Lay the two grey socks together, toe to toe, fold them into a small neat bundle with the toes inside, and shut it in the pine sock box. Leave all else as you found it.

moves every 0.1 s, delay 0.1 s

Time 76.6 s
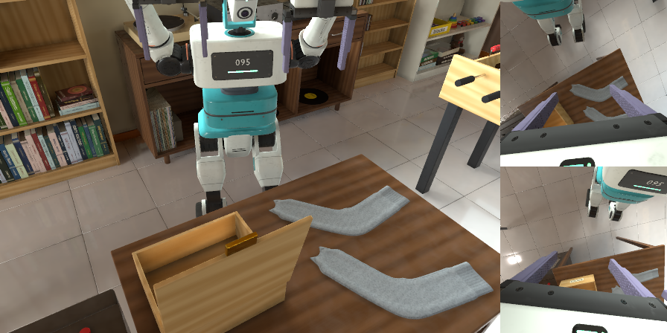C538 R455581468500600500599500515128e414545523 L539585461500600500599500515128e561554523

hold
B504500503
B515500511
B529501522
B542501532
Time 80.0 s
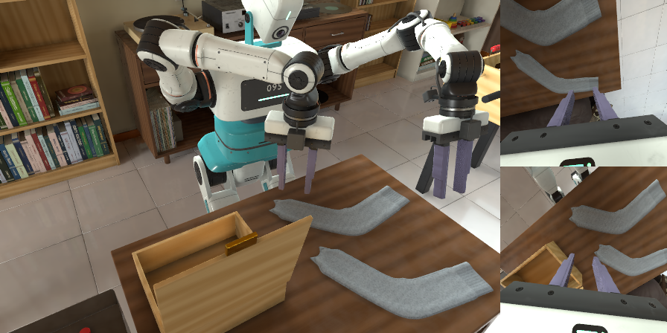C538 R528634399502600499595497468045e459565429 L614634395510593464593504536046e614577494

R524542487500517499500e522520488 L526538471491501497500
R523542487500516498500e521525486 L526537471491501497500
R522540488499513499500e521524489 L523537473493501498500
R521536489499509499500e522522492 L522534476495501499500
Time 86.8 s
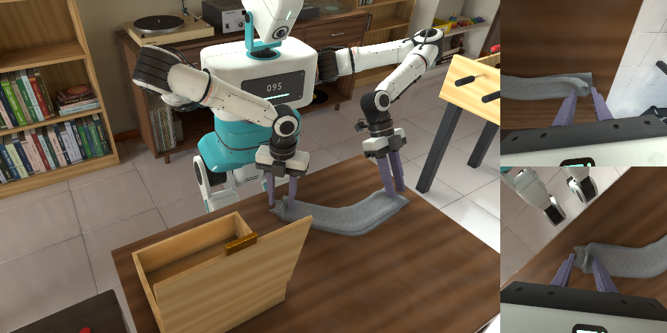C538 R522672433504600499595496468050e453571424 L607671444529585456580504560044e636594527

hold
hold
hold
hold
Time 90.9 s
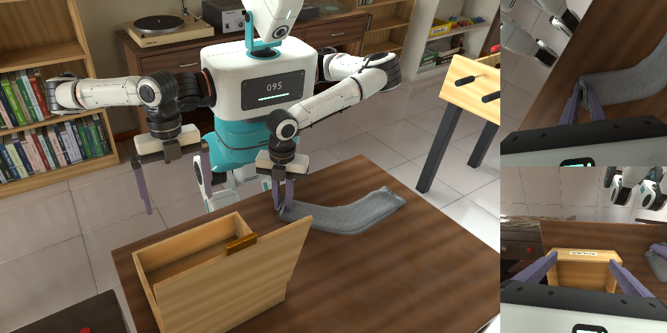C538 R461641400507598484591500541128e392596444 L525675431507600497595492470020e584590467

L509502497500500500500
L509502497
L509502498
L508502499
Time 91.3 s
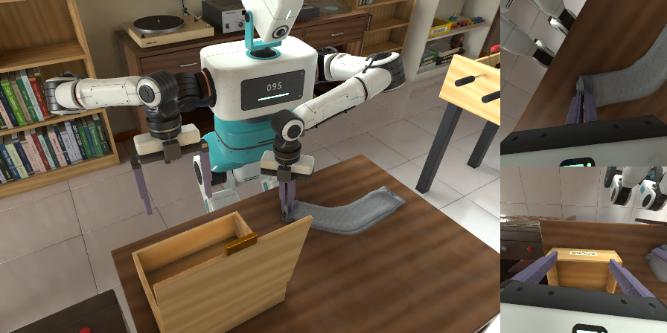C538 R461641400507598484591500541128e392596444 L528675430507600497595493470005e587590468

L505502499
hold
hold
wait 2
L507492498
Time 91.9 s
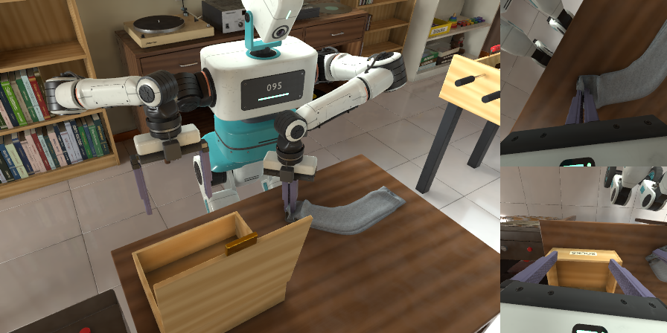C538 R461641400507598484591500541128e392596444 L529675430507600497595493469005e587590468

L513482496
L515476495e510487509
L515475495
L509483497
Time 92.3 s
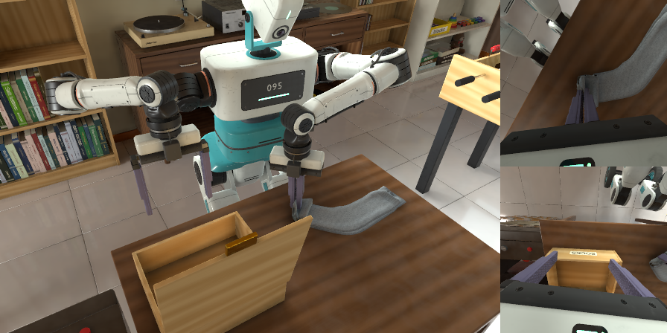C538 R461641400507598484591500541128e392596444 L534669429507600497595493470005e591587471

hold
hold
hold
hold
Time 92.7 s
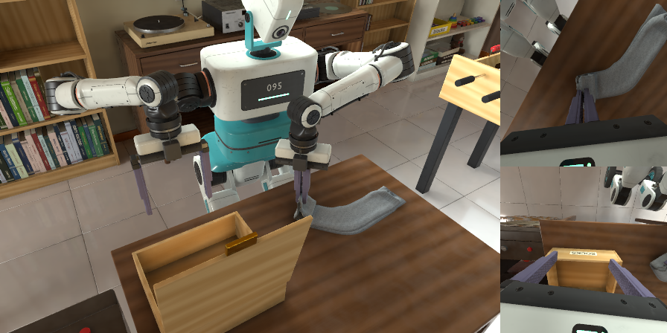C538 R461641400507598484591500541128e392596444 L536664428507600497595492470005e592585472

L506492500500496503500
L512483501500491506500
L517479502499487508500
L520478503499485508500
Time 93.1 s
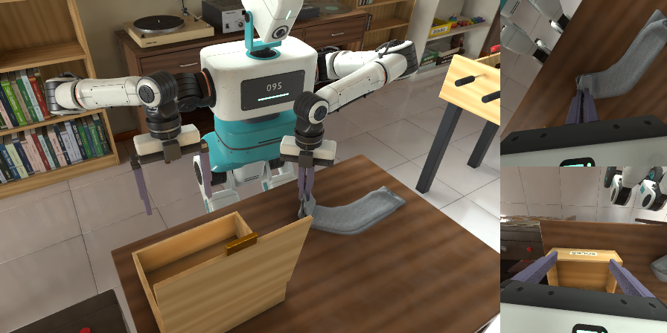C538 R461641400507598484591500541128e392596444 L539660428501600497598498478005e599584477

L524479503499485508500
L527482503499485508500
L529486503499485508500e529500526
L530489503500485508500e528501527
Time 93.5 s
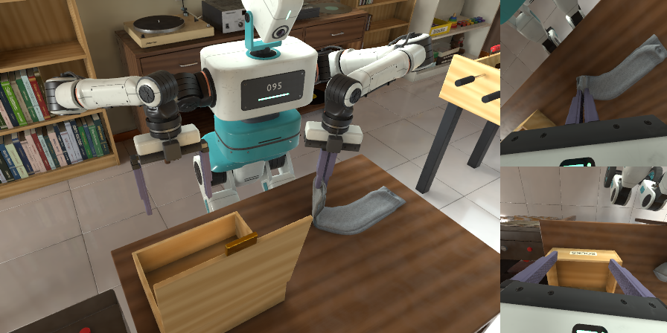C538 R461641400507598484591500541128e392596444 L550651430490599493599510501005e613583488

L530493504500485508500
L531497503499485508500
L531502503499485508500
L531506502499485508500
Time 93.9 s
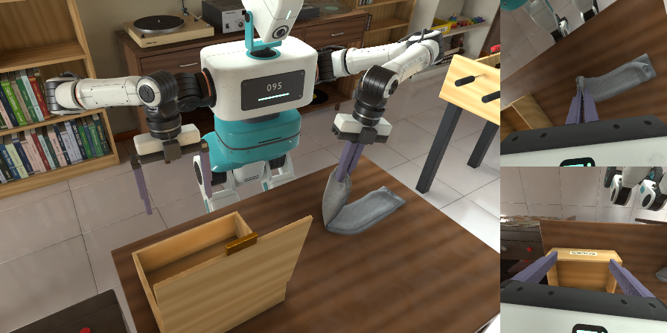C538 R461641400507598484591500541128e392596444 L564649431479597488594523524005e625587501

L530511502499485508500
L529515502499485508500
L526519502499485508500
L523523502499486508500e514516526
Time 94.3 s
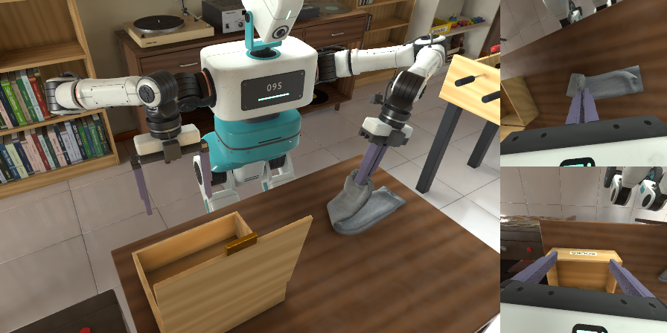C538 R461641400507598484591500541128e392596444 L577654433471594481583535544005e633595513

L519528501499489506500e511515522
L516531501499493504500e508516515
L512528501
L509521501500499500540
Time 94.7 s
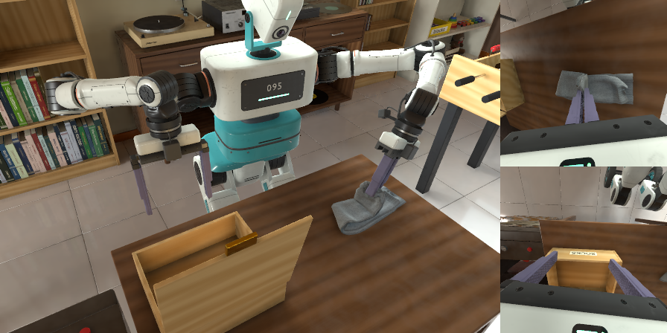C538 R461641400507598484591500541128e392596444 L585666433466591475573542554005e637601520

L507510502500500500540
L506500504500500500540
L506496505500500500540
L506495505500500500523
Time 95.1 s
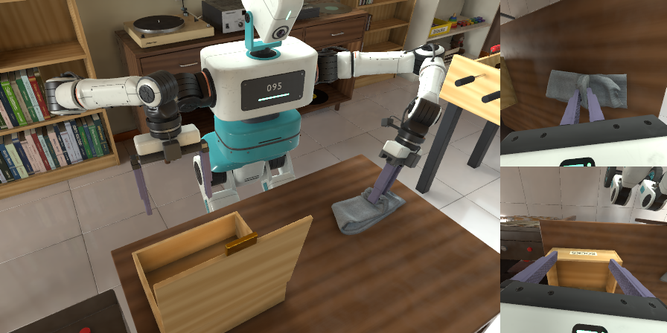C538 R461641400507598484591500541128e392596444 L588670435466591475573542554038e638603522

hold
hold
hold
hold
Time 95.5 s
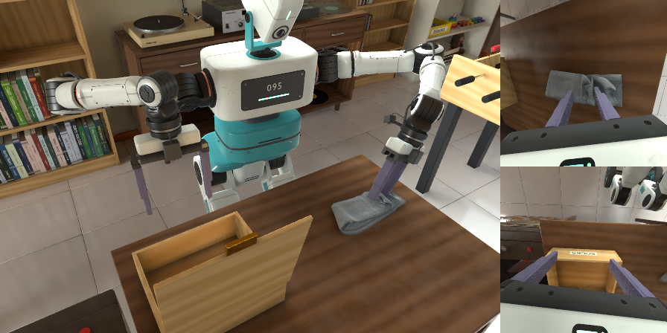C538 R461641400507598484591500541128e392596444 L589669436466590475573543554050e638603523

hold
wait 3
L505492503502500496500
L511485506505500493500
L517482510507500490500
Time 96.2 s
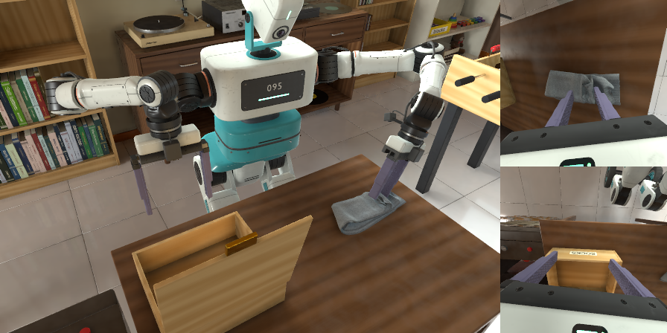C538 R461641400507598484591500541128e392596444 L591666437469592477574538555050e638602523

L522484514508500489495
L526491515508500489500e496486498
L528499516508500489493
L523503514507500491500
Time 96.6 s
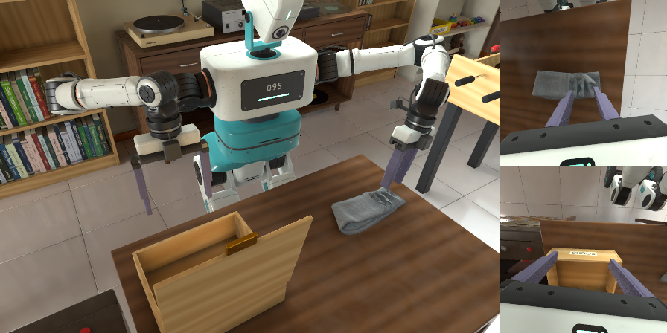C538 R461641400507598484591500541128e392596444 L601661443484598488579520558046e636596522

L517504510505500493500
L509503505503500496500
hold
hold
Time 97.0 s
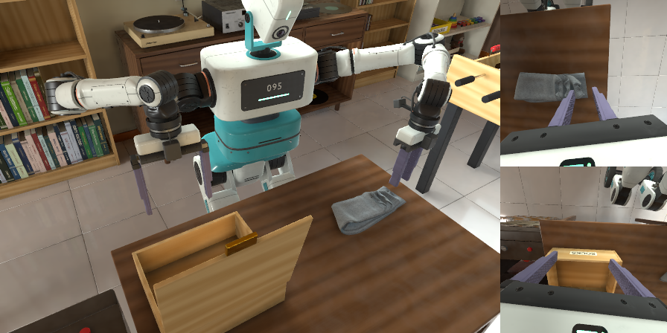C538 R461641400507598484591500541128e392596444 L607662447492600495580509560043e636595521

L500500500
L500502500500500500497
L497509499
L494517499
L494522499
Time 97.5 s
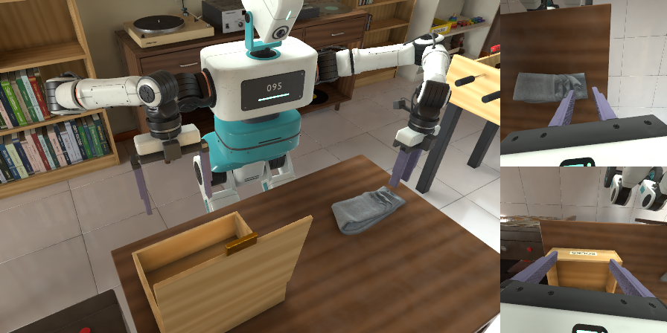C538 R461641400507598484591500541128e392596444 L606665446492600495580509560040e636596520

L495524499
L497520499
L498514499499500500487
L499508500
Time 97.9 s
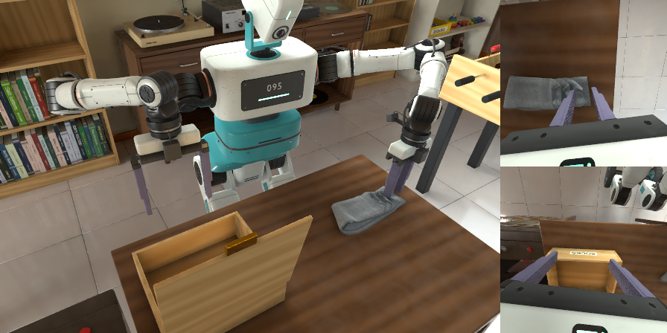C538 R461641400507598484591500541128e392596444 L604674446493600495580509560031e636599519

L498503499500500500487
L496502498
L496502497500500500485e498496496
L495502497
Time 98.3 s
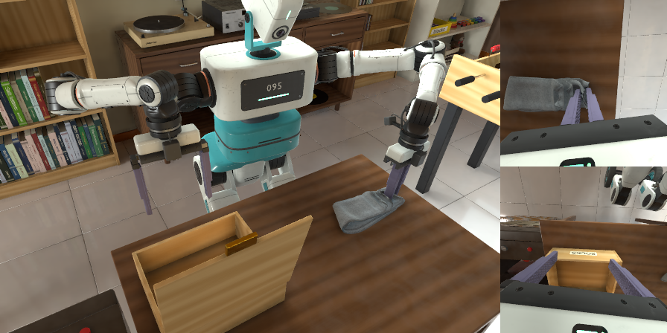C538 R461641400507598484591500541128e392596444 L603675445493600494580510559007e636598518

L495502497
L494502496
L495502497
hold
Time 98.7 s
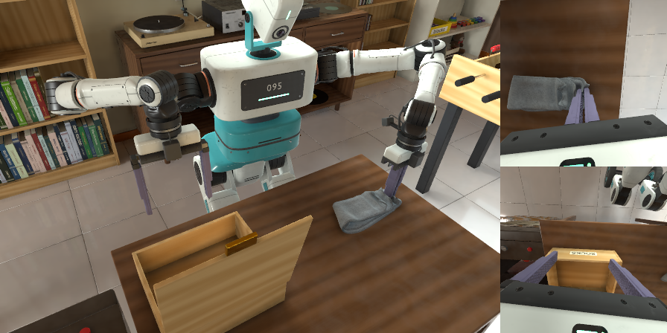C538 R461641400507598484591500541128e392596444 L601675444493600494580509559005e635598516

hold
hold
hold
L496494497
L492485494
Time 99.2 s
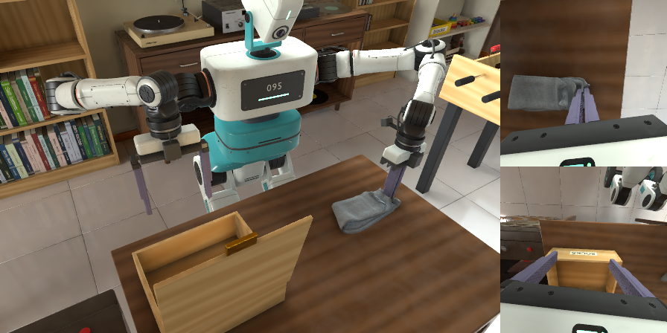C538 R461641400507598484591500541128e392596444 L600674443493600494580510559005e635597515

L490478492
L490477493
L493485495
hold
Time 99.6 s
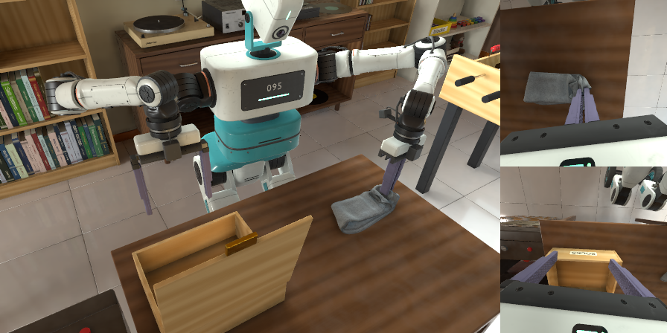C538 R461641400507598484591500541128e392596444 L596666440493600494580509559005e633594512

hold
L500500500
hold
L500499500
L495494497501500499500
L488486493502500497500
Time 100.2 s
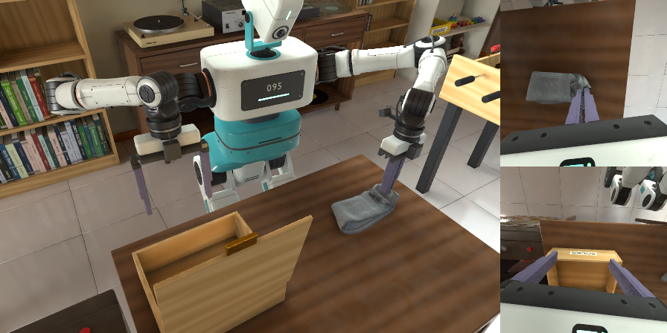C538 R461641400507598484591500541128e392596444 L596666440493600494580509559005e633594512

L479484488503500496500
L473485484504500495500e475482467
L469490481504500494500
L467495481504500494500
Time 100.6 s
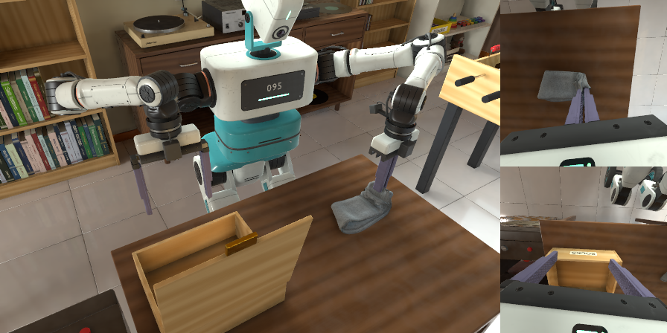C538 R461641400507598484591500541128e392596443 L586659434499600500580501560005e622586497

L468502481503500495500
L469508481503500495500
L471515482503500495500
L473521484503500495500
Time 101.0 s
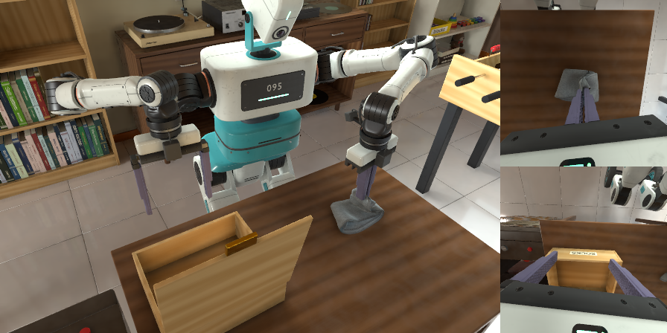C538 R461641400507598484591500541128e392596443 L572660425508600506580490559005e607586481

L480522489503500496500
L488520492502500497525e481507486
L491512493498500501500
L489504493495500507540
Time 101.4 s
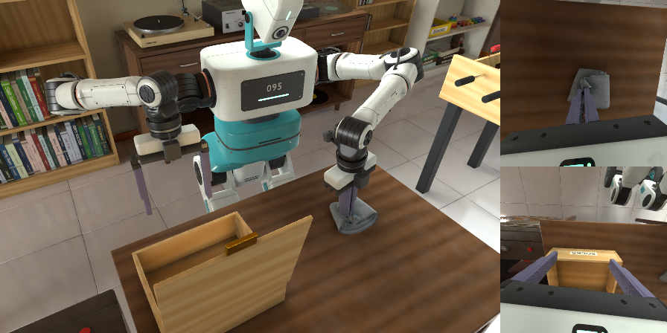C538 R461641400507598484591500541128e392596443 L564669420513599510579483559005e599590474

L489500493493500510540
L489500492493500509536
L487500490495500506500
L485500489
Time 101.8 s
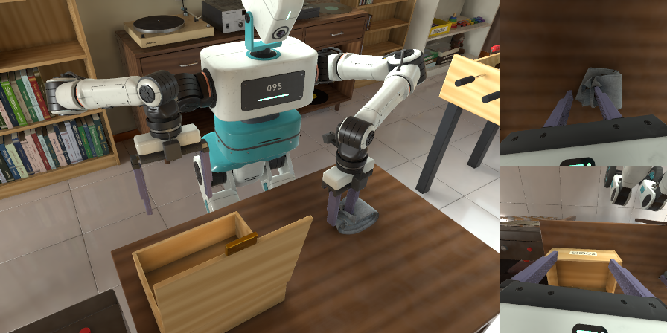C538 R461641400507598484591500541128e392596443 L559670417501600501580499560060e603591476

L483500488
L483499488
L484496489
L486491490
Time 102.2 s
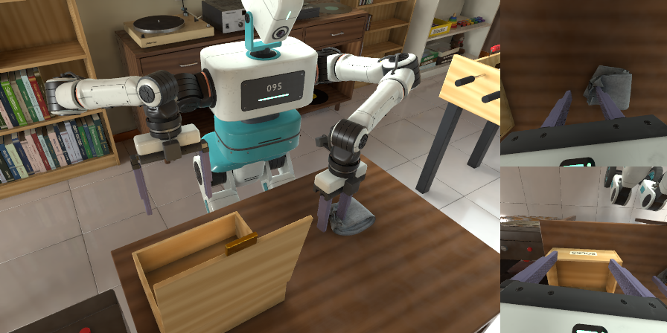C538 R461641400507598484591500541128e392596443 L552669411500600500580500560060e595593471

L490485492
L494481495
L497486498
hold
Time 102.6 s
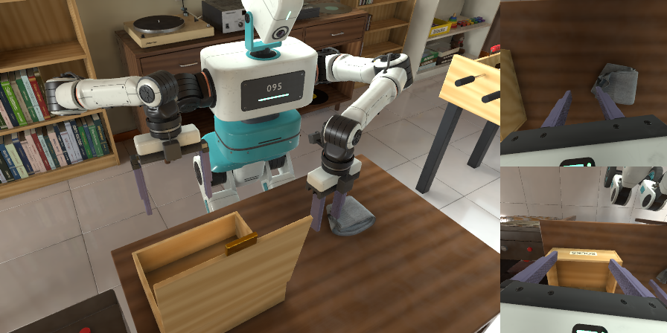C538 R461641400507598484591500541128e392596444 L548663408500600500580500560060e592590470

hold
hold
R512500502 L502488501
R525500504 L505475505
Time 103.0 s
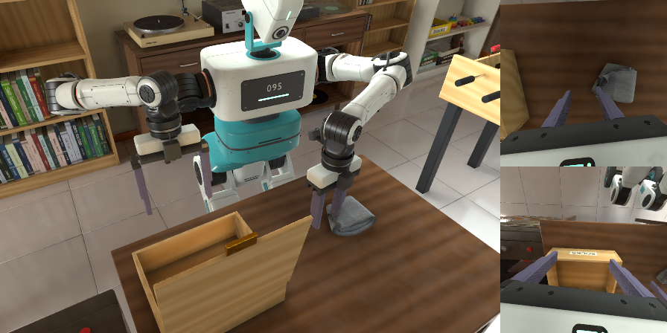C538 R461641400507598484591500541128e392596444 L548662409500600500580500560060e592590470

R537499506499500500500e520475487 L514469514
R545499508499499499500e526471485 L524470523
R549500509499499499500e531471484 L532479530
R551500509e536473484 L536489535e538489532
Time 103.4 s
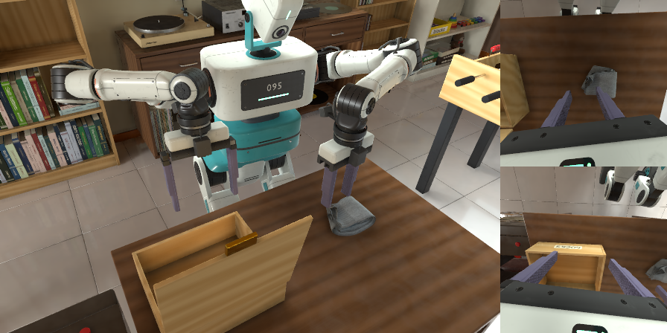C538 R481641404507598483591501542128e405582436 L558648418500600499580501560060e602582479

R551499508499500499500e539476484 L538495537e539493535
R551500509e541478486 L539496538e537498537
R551501509499499498500e543480488 L540497538e535502538
R551501508498499498500 L540498538e532504539
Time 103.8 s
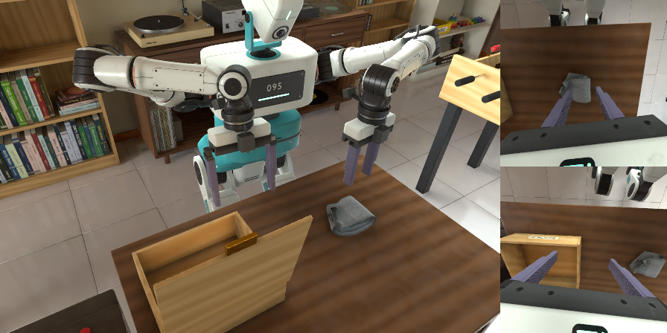C538 R501641407507598482591501542128e419574431 L572646433500600499580501560060e615581492

R551502508 L539498537e529505541
R551504508 L539498538e526508543
R551507508499499499500 L539497537e523511544
R550508509 L539497537e520513544
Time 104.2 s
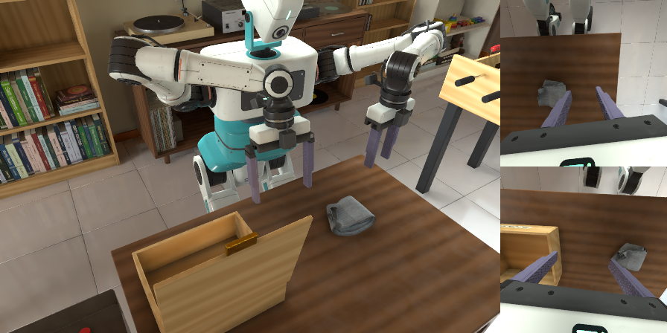C538 R526643412508598480591501542128e446567427 L591645452500600499580501560060e631585516

R549509509498500498500 L540498537e517515545
R549511508 L540498538e514517545
R549513508499499499500 L539497538e510518544
R548515508499499499500 L537497536
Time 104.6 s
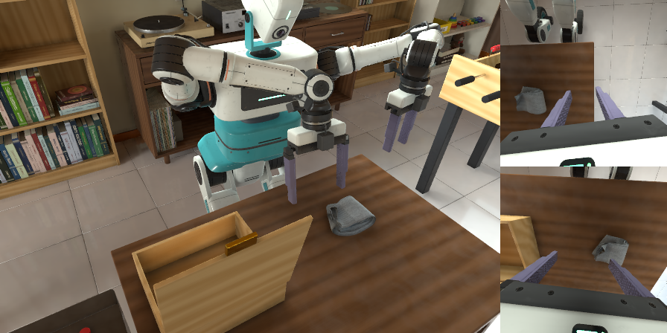C538 R545647416509597479591501542128e462567428 L606644466500600499580501560060e636590532

R546516507498499498500 L529498527
R542516506 L519499517
R533513505 L509500508
R523510503 L503500502
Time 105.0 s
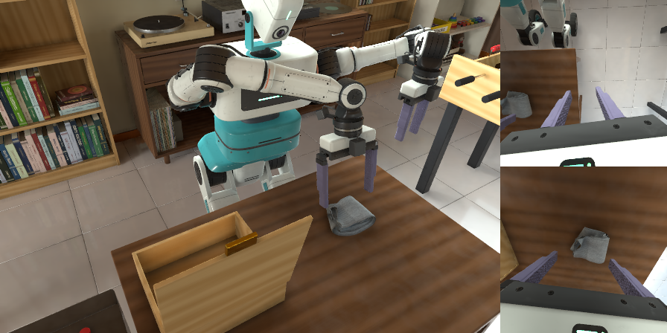C538 R566655420510597477590500543128e485574431 L617643477500600499580501560060e638598547

R512505501
hold
hold
hold
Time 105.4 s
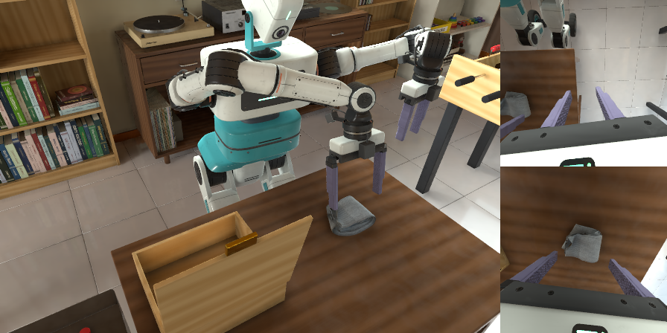C538 R569656420511597477590500543128e488575432 L617643477500600500580500560060e638598546

R499512496499506500500
R498525493499511500500
R499532494500511500500e510510500
R499532496500508500500e509511499
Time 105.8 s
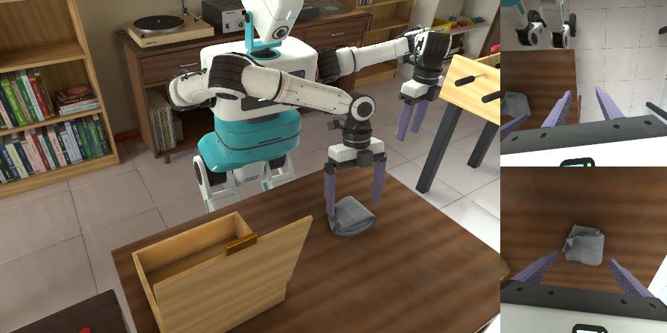C538 R569663418508597475594500534128e490577431 L617643477500600500580500560060e638598546

R499528499e507511498
R499522500500501500460e504508498
R499512500500500499460
R498504499500500499460
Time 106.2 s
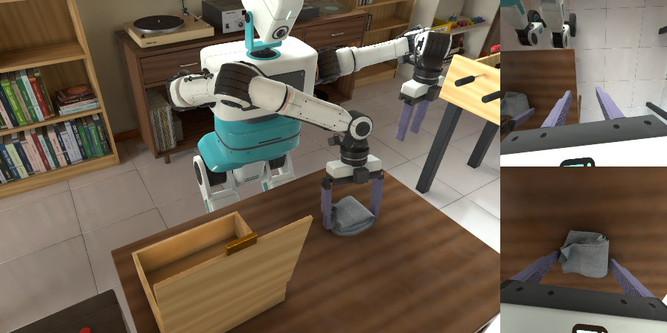C538 R568675418508597475596500529128e493582431 L617643477500600500580500560060e638598546

R496500499500500500500
R496500499
R498500499500500500490
R499500500500500500490
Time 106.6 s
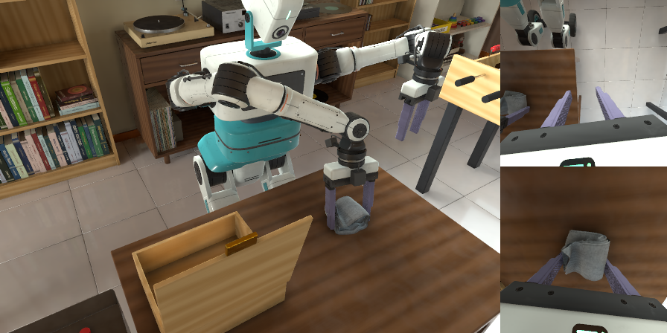C538 R567675417508597475596500529091e492582430 L617643477500600500580500560060e638598546

R500500500500500500490
R501500500500500500490
R500500500500500500490
R500500501500500500490
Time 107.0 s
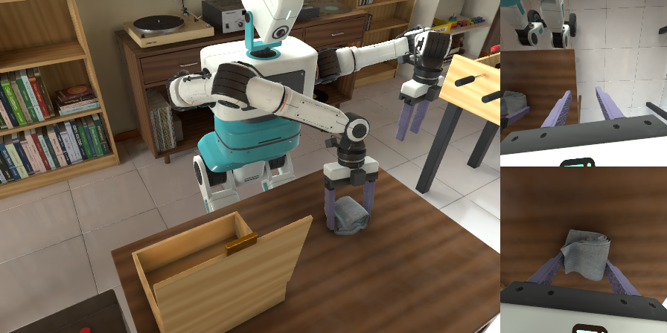C538 R567675417508597475596500529094e492582430 L617643477500600500580500560060e638598546

R500500500500500500490
R500500500500500500490
R500500500
hold
R500500500500500500490
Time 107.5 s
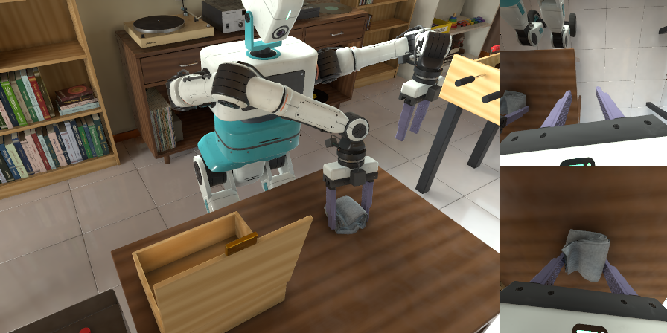C538 R567675418508597475596500529084e492582430 L617643477500600500580500560060e638598546

R500500500500500500490
R500500500500500500490
R500500500500500500490
R500500500500500500490
hold
